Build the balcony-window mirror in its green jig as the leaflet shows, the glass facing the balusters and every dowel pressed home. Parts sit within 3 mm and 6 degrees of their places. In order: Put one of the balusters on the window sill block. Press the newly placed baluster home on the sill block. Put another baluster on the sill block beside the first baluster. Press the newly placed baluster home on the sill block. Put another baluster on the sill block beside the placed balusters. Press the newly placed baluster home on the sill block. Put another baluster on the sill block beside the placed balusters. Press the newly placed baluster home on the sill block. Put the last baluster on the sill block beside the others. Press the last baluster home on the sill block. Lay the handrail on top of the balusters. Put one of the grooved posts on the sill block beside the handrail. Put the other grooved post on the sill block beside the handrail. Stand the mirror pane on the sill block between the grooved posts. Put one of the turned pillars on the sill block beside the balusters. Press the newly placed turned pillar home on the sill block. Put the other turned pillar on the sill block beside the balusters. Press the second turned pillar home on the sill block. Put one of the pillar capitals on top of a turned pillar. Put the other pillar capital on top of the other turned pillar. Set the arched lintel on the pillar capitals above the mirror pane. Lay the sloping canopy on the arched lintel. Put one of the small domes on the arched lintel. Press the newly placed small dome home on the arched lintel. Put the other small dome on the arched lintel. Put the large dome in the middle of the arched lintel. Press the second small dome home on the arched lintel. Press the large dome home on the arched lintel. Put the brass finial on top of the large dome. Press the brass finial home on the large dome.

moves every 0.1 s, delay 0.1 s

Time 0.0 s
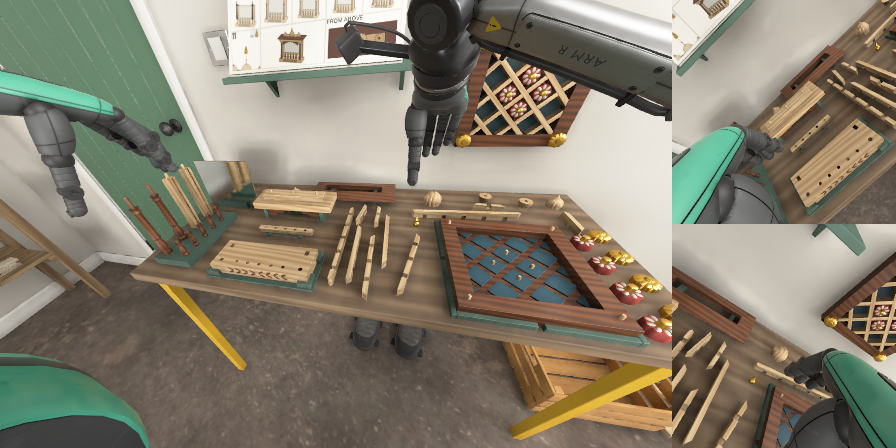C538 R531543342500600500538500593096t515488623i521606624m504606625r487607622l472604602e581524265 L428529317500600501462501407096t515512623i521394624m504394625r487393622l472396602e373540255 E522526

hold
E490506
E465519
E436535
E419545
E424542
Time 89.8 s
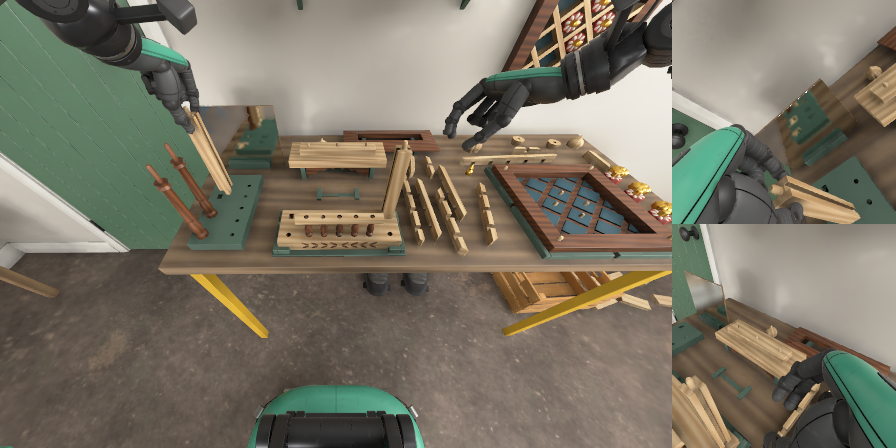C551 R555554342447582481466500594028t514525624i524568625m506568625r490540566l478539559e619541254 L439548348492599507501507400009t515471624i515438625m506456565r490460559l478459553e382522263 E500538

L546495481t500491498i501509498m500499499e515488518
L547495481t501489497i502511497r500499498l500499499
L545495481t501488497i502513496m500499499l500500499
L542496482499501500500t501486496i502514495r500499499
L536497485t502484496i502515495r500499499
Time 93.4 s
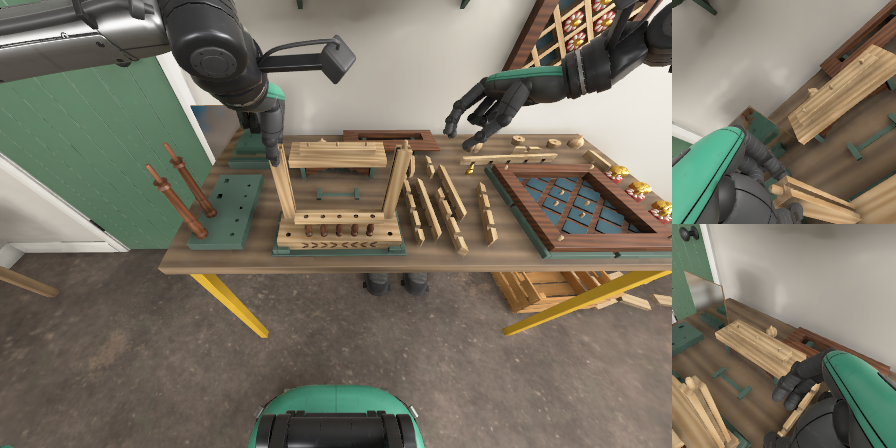C551 R555554342447582481466500594028t514525624i524568625m506568625r490540566l478539559e619541254 L474555334491599506502506400009t515471624i515438625m507455563r490457557l479458552e397518279 E500538

L499504500r500500499
L499505499i503518494m500499499l500500499
L500507499t502479493i503521492
L500509500t503475491i504525490
L500510500t504472489i506528488m500500499
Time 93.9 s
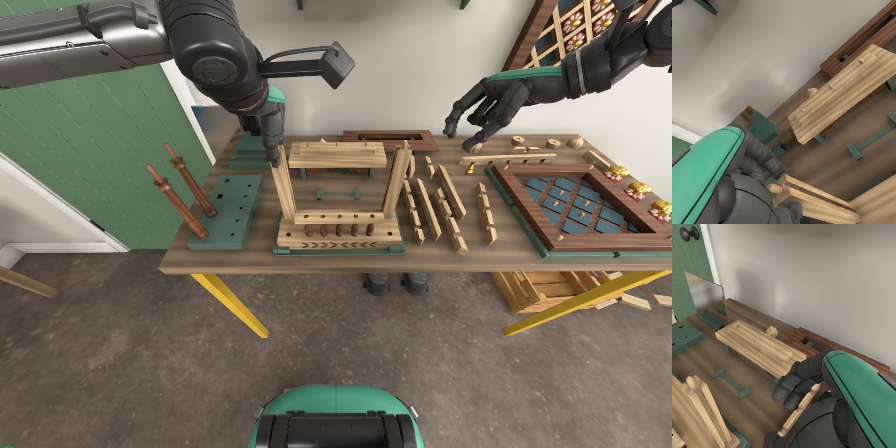C551 R555554342447582481466500594028t514525624i524568625m506568625r490540566l478539559e619541255 L474556334492599507502507400008t515469624i515438625m507455563r490457556l478458551e397519280 E500538

L499512500t504469487i506532485
L499500501500500500500t505466484i507535482
L499499501499500500500t505464483i508536480
hold
hold
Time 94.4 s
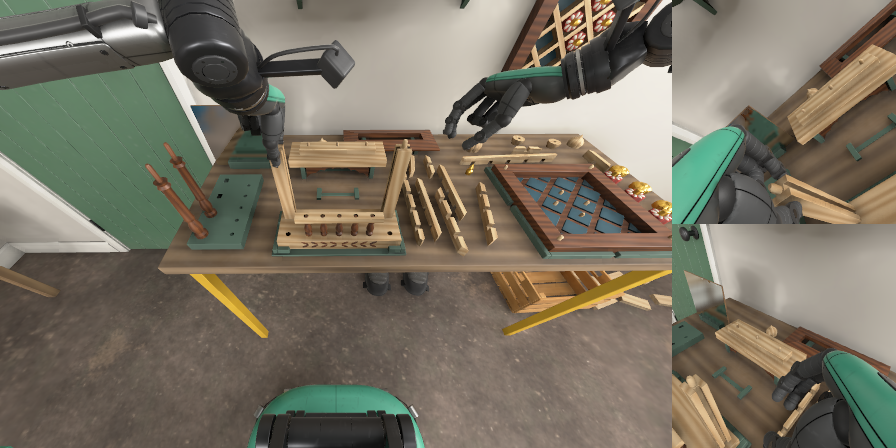C551 R555554342447582481466500594028t514525624i524568625m506568625r490540566l478539559e619541254 L474556334492599506502507400007t515469624i515439625m507455563r490457556l478458551e397519279 E500538

hold
hold
L500501500499498501500t503472488i505528487
L500501500499497501500t501490497i502510497
Lt500501500i499500500
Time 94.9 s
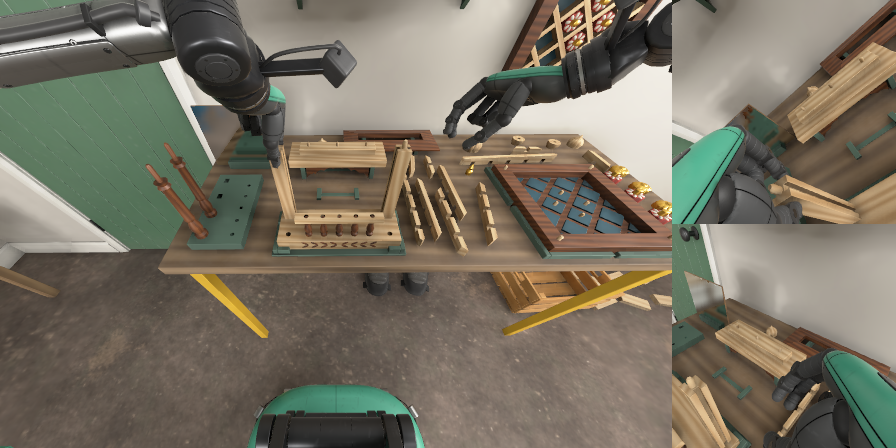C551 R555554342447582481466500594028t514525624i524568625m506568625r490540566l478539559e619541254 L474556334491599505503506400007t515469624i516439625m507455563r490457556l478458551e398519280 E500538

Lt500501500i499499500
Lt500501500i499498500
L499500500t500501500i500498500
Lt501505500i500495500m500500502r500501501l500501501
Lt501507500i500493500r500502504l500501504
